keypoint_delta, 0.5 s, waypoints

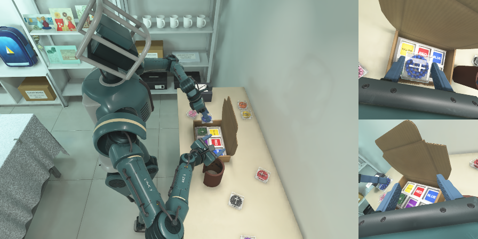R 172 788 582, 66 31 68, 63 26 -73, 78. L 151 800 772, 53 84 -15, 3 -19 -98, 57. Base. Camera 960, 0 73 68, 100 0 0

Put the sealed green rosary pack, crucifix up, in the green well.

R607491413451526507483500533 L503573353494520539498494522 B500500500
